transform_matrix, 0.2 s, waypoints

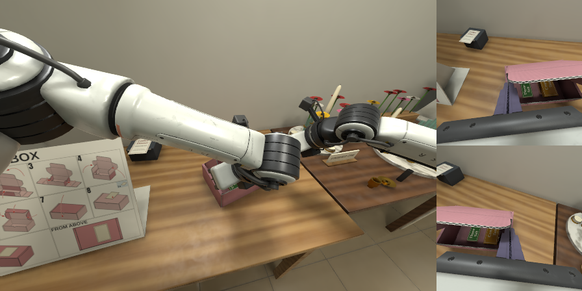R 523 -270 147, 62 21 -76, 29 -96 -2, 2. L 453 -66 146, 62 21 -76, 35 -94 3, 2. Camera 155 -14 487, 78 -12 -62, -16 -99 0
right matrix: 0.729 0.293 0.619 0.523 0.207 -0.956 0.209 -0.270 0.653 -0.024 -0.757 0.147; gripper: 0.002
left matrix: 0.704 0.353 0.617 0.453 0.286 -0.935 0.209 -0.066 0.650 0.030 -0.759 0.146; gripper: 0.002

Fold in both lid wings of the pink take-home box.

right matrix: 0.689 0.311 0.654 0.518 0.219 -0.950 0.221 -0.272 0.691 -0.009 -0.723 0.139; gripper: 0.016
left matrix: 0.675 0.336 0.657 0.447 0.250 -0.942 0.224 -0.066 0.694 0.013 -0.719 0.138; gripper: 0.000
